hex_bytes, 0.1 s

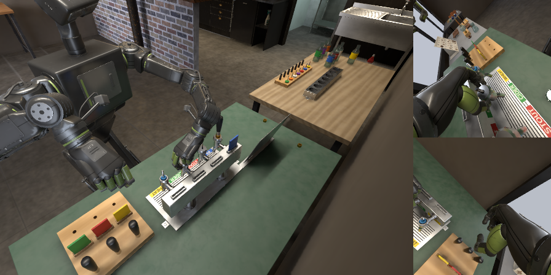R -211 454 308, 1 100 0, 86 -1 -51, 15, tips 17 26 106, 17 68 108, 6 43 74, -10 41 66, -22 39 59. L -66 624 519, -1 100 0, 75 1 67, 38, tips 15 -20 124, 24 -73 126, 6 -71 126, -10 -41 57, -22 -40 52. Base. Camera 1590, 2 69 73, 100 -3 0

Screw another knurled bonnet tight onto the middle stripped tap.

80C7F97FA800800800D6E8008008008008008008008008008008008008008008008048097FE8007FC5C97968008008008037D47FA8007D67FB80080680E7FC802813800800800
